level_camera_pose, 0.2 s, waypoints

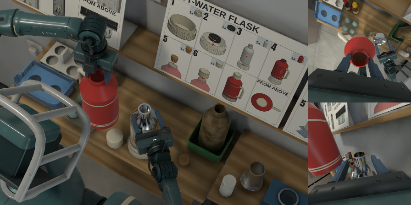R 12 1426 814, -28 8 96, 96 -2 28, 67. L -129 1228 832, -1 100 0, 94 1 -34, 50. Base. Camera 1665, 2 85 52, 100 -3 0
R503856453472508596596498528067 L468807458499600500594501466050 B500500500

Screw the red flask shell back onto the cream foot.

R508858445476515596597498525057 L477796458499600500593501462037
